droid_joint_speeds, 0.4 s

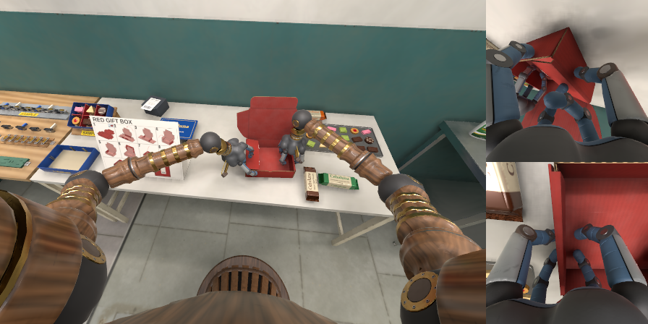R joints 41 55 -86 85 55 -90 -5, 713 -191 871, 1 -1 -100, 66 75 0, 45, tips 0 -32 179, 33 -1 179, -1 33 179, -31 0 179. L joints 55 56 -104 112 48 -54 -3, 654 31 930, 36 -50 -79, -29 74 -60, 26, tips 0 33 180, 90 0 179, -3 -12 177, 26 0 113. Torso joints 449. Base. Head 5 55. Camera 104 8 1683, 57 5 -82, 9 -100 0

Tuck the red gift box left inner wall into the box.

[0.00, 0.00, 0.00, 0.01, 0.00, 0.00, 0.01, 0.75, 0.000, 0.000, 0.000, -0.004, 0.002, -0.001, 0.003, 0.000, 0.000, 0.000, 0.000, 0.000, -0.82, 0.31, 0.25, -0.52, 0.50, -0.90, 0.26, 0.85, 0.000, 0.000, 0.000, 0.000, 0.000, 0.000, 0.021, -0.014, 0.009, 0.000, 0.000, 0.000, -0.001, 0.000, 0.000, 0.000, 0.00, 0.00]
